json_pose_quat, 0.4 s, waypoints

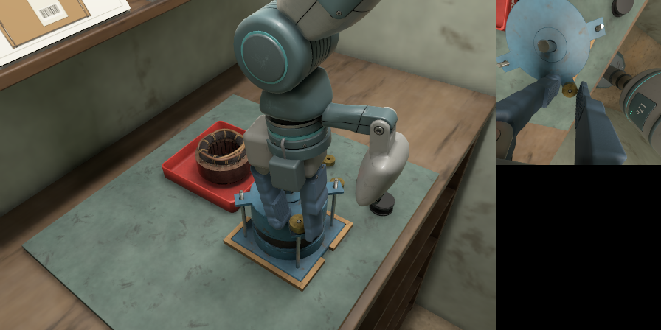R 459 -173 122, -12 3 -99, -97 22 13, 31. Camera 412 180 545, 25 -71 -66, -96 -28 -6
{"arm": {"position": [0.459, -0.173, 0.122], "rotation": [0.040, 0.622, -0.780, -0.050], "gripper": 0.031}}

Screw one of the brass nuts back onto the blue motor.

{"arm": {"position": [0.462, -0.185, 0.123], "rotation": [0.064, 0.912, -0.404, -0.023]}}
